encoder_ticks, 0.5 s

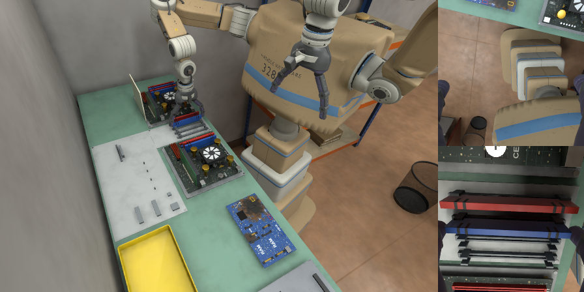R joints 107 45 -118 128 -70 -2 5, 303 -289 36, 0 0 -100, -97 26 0, 126, tips 0 -75 146, 0 68 146. L joints 160 17 -111 108 -70 62 -90, 279 153 352, 0 0 -100, 0 -100 0, 126, tips 0 75 146, 0 -74 147. Torso joints 459. Base. Camera 796 401 719, -50 -50 -71, -73 68 3
3268,2559,703,3510,1255,2024,2109,126,0,-75,146,0,68,146,3872,2242,789,3280,1251,2754,1027,126,0,75,146,0,-74,147,459,0,0,2048

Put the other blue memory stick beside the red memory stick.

3308,2523,741,3514,1230,2087,2155,111,0,-64,150,0,45,149,3873,2243,790,3282,1251,2754,1027,126,0,75,146,0,-74,147,458,0,0,2048
